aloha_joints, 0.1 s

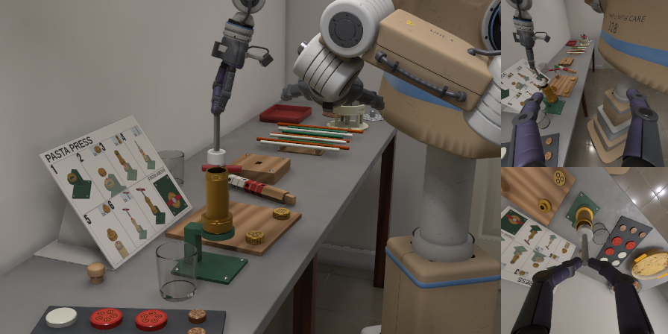R joints 122 20 -115 104 -67 9 81, 453 -175 1273, 29 1 -96, -3 100 0, 7, tips 0 -11 146, 0 12 146. L joints 71 52 -49 97 -82 52 123, 322 174 1359, -33 -87 -38, -93 37 -6, 126, tips 0 75 146, 0 -74 147. Torso joints 758. Base. Camera 662 1151 1583, -20 -93 -31, -98 21 0
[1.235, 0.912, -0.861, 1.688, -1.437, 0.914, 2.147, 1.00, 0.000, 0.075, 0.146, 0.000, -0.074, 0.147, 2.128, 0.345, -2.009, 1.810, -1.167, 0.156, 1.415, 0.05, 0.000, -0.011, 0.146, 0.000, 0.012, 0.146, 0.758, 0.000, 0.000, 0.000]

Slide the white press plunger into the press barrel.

[1.236, 0.912, -0.859, 1.689, -1.437, 0.915, 2.150, 1.00, 0.000, 0.075, 0.146, 0.000, -0.074, 0.147, 2.121, 0.347, -2.016, 1.819, -1.155, 0.139, 1.423, 0.00, 0.000, 0.003, 0.139, 0.000, -0.010, 0.135, 0.758, 0.000, 0.000, 0.001]
